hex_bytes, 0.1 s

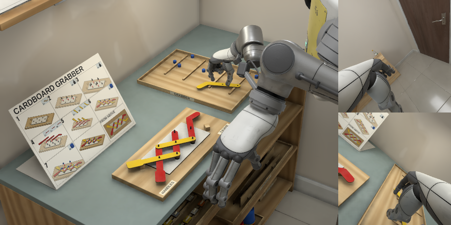R 150 1054 1682, 1 100 7, -82 -3 57, 28, tips 14 20 134, 16 81 135, 7 47 80, -11 44 71. L 95 679 741, 0 100 1, 72 -1 70, 104, tips 9 10 133, 25 -112 135, 6 -113 135, -11 -113 131. Base. Camera 1159, -2 58 82, 100 4 0

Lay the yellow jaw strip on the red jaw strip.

79A81580580C7EC8E0BAD800800800800800800800800800800800800800800800800800800000800800800800800800800800800800800800800800800
